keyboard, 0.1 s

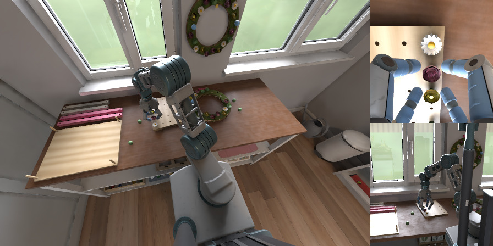R -213 645 508, -1 100 1, -90 -1 43, 54, tips 0 -37 157, 35 0 157, 0 36 157, -36 0 158. Base. Camera 1490, 0 82 57, 100 0 0

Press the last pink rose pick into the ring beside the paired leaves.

> f7 x7 thumb 0 1 0 index -1 0 0 ring 1 0 0
